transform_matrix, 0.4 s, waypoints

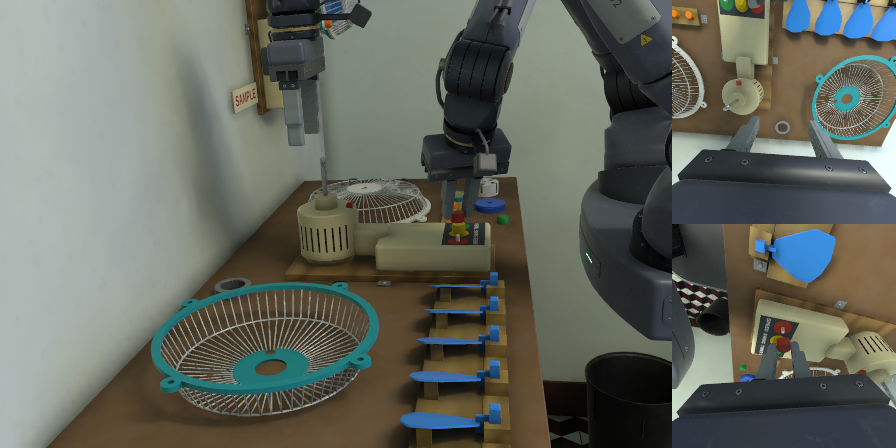R 362 53 105, 15 -38 -91, 93 36 0, 19. L 561 129 242, 0 0 -100, 0 100 0, 70. Base. Camera 311 1009 407, 23 -92 -31, -97 -21 -8
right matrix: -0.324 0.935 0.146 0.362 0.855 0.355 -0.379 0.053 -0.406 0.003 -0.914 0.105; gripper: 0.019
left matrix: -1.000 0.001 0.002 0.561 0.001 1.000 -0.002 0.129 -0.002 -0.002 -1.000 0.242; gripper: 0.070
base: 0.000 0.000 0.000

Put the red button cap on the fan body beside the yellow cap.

right matrix: -0.325 0.934 0.147 0.363 0.854 0.357 -0.377 0.050 -0.405 0.003 -0.914 0.105; gripper: 0.014
left matrix: -1.000 0.001 0.002 0.561 0.001 1.000 -0.001 0.130 -0.002 -0.001 -1.000 0.242
